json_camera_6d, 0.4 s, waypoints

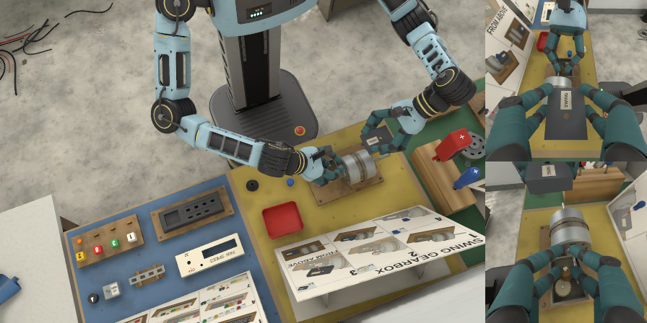R 241 13 1132, 76 7 64, 22 91 -36, 7, tips 19 -11 131, 19 12 131, -19 14 132, -19 -14 132. L 335 -57 1073, -59 49 63, -35 -87 35, 36, tips 19 26 131, 19 -26 131, -19 -33 132, -19 33 132. Base. Camera 1165, -7 -35 -93
{"right": {"position": [0.241, 0.013, 1.132], "rotation": [0.612, -0.412, -0.675, 0.216, 0.908, -0.358], "gripper": 0.007, "thumb": [0.019, -0.011, 0.131], "index": [0.019, 0.012, 0.131], "middle": [-0.019, 0.014, 0.132], "ring": [-0.019, -0.014, 0.132]}, "left": {"position": [0.335, -0.057, 1.073], "rotation": [-0.725, 0.011, -0.688, -0.346, -0.870, 0.351], "gripper": 0.036, "thumb": [0.019, 0.026, 0.131], "index": [0.019, -0.026, 0.131], "middle": [-0.019, -0.033, 0.132], "ring": [-0.019, 0.033, 0.132]}, "base": [0.000, 0.000, 0.000]}

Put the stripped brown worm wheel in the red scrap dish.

{"right": {"position": [0.241, 0.014, 1.133], "rotation": [0.613, -0.411, -0.674, 0.215, 0.908, -0.358], "gripper": 0.000, "thumb": [0.019, -0.005, 0.130], "index": [0.019, 0.005, 0.130], "middle": [-0.019, 0.011, 0.130], "ring": [-0.019, -0.012, 0.130]}, "left": {"position": [0.335, -0.056, 1.073], "rotation": [-0.725, 0.011, -0.689, -0.346, -0.870, 0.351], "gripper": 0.036, "thumb": [0.019, 0.026, 0.131], "index": [0.019, -0.026, 0.131], "middle": [-0.019, 0.011, 0.114], "ring": [-0.019, -0.011, 0.113]}, "base": [0.000, 0.000, 0.000]}
